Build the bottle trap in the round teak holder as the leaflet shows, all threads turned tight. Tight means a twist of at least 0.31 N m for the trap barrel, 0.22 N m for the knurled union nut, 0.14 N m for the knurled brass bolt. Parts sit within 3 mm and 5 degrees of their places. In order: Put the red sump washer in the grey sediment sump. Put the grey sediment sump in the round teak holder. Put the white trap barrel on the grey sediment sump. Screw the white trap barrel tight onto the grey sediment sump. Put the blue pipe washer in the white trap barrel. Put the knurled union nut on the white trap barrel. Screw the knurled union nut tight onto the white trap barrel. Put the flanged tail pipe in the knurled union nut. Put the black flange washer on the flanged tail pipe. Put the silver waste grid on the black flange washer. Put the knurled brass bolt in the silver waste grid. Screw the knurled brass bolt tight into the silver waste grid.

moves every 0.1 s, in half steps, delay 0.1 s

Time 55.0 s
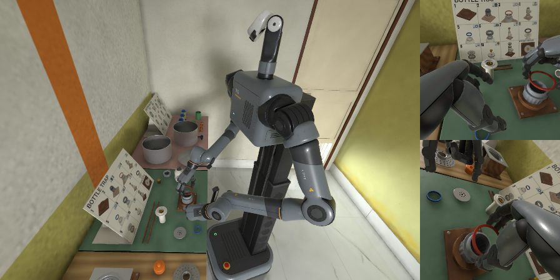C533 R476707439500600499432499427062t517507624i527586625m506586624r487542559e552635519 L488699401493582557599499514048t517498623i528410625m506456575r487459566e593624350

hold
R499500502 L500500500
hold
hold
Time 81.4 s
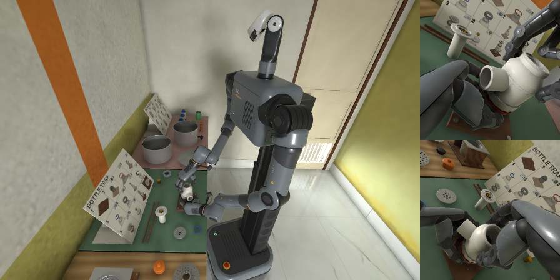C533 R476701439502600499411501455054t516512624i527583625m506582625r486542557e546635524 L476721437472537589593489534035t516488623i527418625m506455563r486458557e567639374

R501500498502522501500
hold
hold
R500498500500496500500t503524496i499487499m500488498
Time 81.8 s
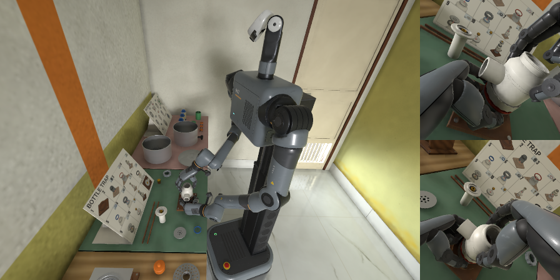C533 R476701439501600500402501480054t517512624i527583625m506582625r486543557e553636515 L476721436472537589593489534035t516488623i527418625m506455563r486458557e567639374

R500498497500494500500t501509500i500495500m500495500
R500500497500494500500t500499500i500501500m500501500
R500498500500490500500i500501500m500501500
R499492502500466500500t500499500i500502500m500502500
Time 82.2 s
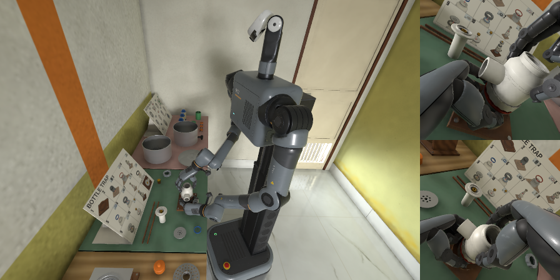C533 R476701439501600500403500476057t517510624i527583625m506583625r486543557e552636516 L476721436472537588593489534035t516488623i527418625m506455563r486458557e567639374

R499486502502438501500t500498500i500502500m500502500
R499484502500414500500t499495500i500505500m500505500r500500501
R499484502500398500500t499490500i501510500m500510500r500499504e350444600
R499488502498394499500t500492500i501507500m500507500r500497507
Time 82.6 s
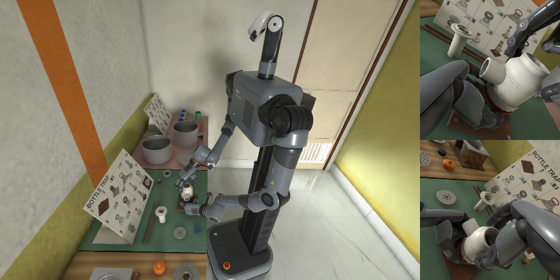C533 R476699439500600501421500438063t517507624i527587625m506586625r486543557e540633529 L476721436472537588593489535035t516488623i527418625m506455563r486458557e567639374

R498496503500394497500i500503500r500498507 Lt506468493
R498500503500400497500t500499500r500499505
R495498504500410497500r500500503
R494498505501414498500t500501500e355400457
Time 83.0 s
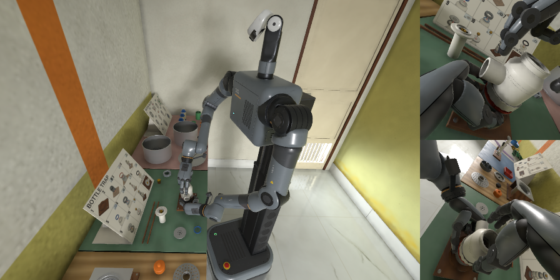C533 R476697438499600500487500401077t517500624i528593625m506593625r487541565e502614541 L476721437472537588593489534035t517488623i527418625m506455563r486458557e567639374

R494498505501418498500e385418439
R498498503501418498500r500500501e419448432
R497498500501408498500
R501498498502398497500
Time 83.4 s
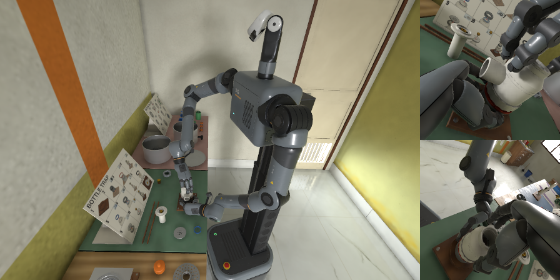C533 R476697439498600500549501413076t517501624i528593625m506593625r487541566e478598530 L476721437472537588593489534035t517488623i527418625m506455563r486458557e567639374

R501496496501390496500
R501498496501390498500
R501506496501392498500e477508400
R501514498503392500500
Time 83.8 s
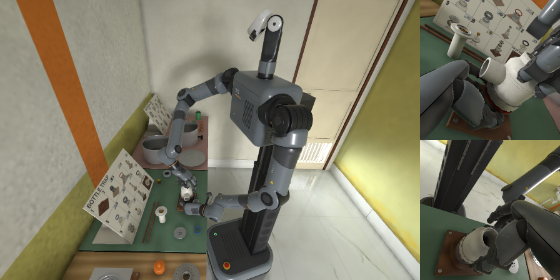C533 R476697438500600499596500472076t517501624i528593625m506593625r487541567e470599513 L476721437472537588593489534035t517488623i527418625m506455563r486458557e566639374

R501516498503400500500
R501514498503410500500
R500508497502444501500
hold
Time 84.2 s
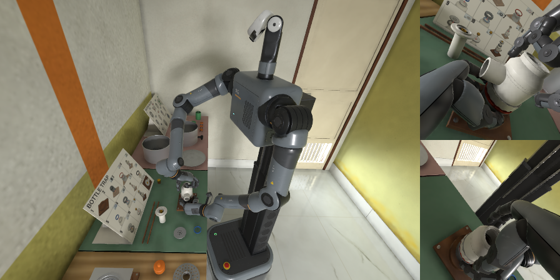C533 R477700438501600499590499544076t517501624i528593625m506593625r487541567e469601494 L476721437472537588593489534035t517488623i527418625m506455563r486458557e567639374

hold
hold
R500500500500502500500t500501500i500499500m500498500
R500500500500506500500t500506500i499493500m500493500
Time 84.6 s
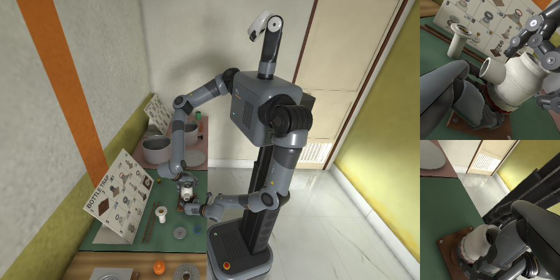C533 R476700438500600500585500552076t517501624i528593625m506593625r487541567e469601492 L476721437472537588593489534035t517488623i527418625m506455563r486458557e567639374

R502500501500506500500t500510500i499489500m500488500e497496500
R502500501500510500500t500510500i499489500m500488500
R499500502500534500500t500510500i499490500m500494500
R499500502500562500500t500499500i500501500m500499500
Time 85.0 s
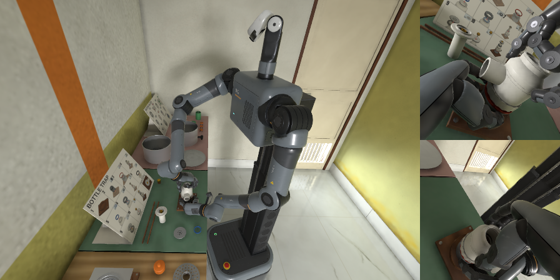C533 R477700438500600500588500548059t517508624i527584625m506583625r487541567e468601493 L476721437472537588593489534035t517488623i527418625m506455563r486458557e567639374

R499500502500582500500t501510499i500496499m500494498r500500499
R499500502500596500500t503523497i499490499m500488497r500500497e508498576
R499500502500602500500t503532495i499485498m500484496
R500500503500604500500t503530495r500500497
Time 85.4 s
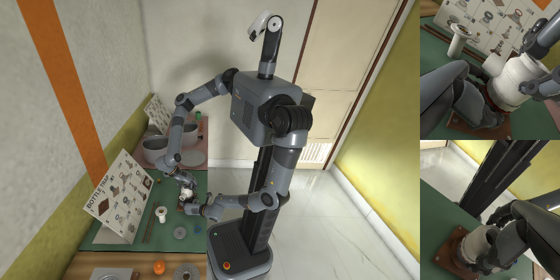C533 R476701438500600500600500492056t516510624i527582625m506582625r487541566e470601505 L476721437472537589593489534035t517488623i527418625m506455563r486458557e567639374

R500500503500604500500t503532494i499482498m500481496r500500497e524490588
R500500503499600502500r500500497
R500502503499594502500t504532494r500500497
R502502504498586499500m500482496r500500497e555520571
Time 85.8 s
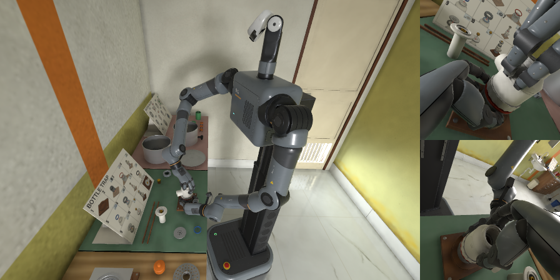C533 R476701438500600501566500425055t516510624i527582625m506581625r487541562e475599523 L476721437472537589593489534035t517488623i527418625m506455563r486458557e567639374

R503500502498582499500
R504500501499582502500r500501497e608570563
R506502499500580503500
R504500498500586503500
